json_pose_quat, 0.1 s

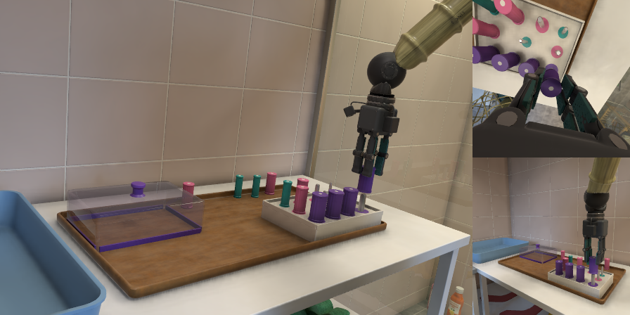R 570 -384 158, 1 0 -100, -12 -99 0, 33. Camera 96 612 372, 66 -72 -21, -72 -69 11
{"arm": {"position": [0.570, -0.384, 0.158], "rotation": [0.001, -0.998, 0.061, -0.005], "gripper": 0.033}}

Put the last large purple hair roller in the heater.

{"arm": {"position": [0.570, -0.383, 0.156], "gripper": 0.025}}
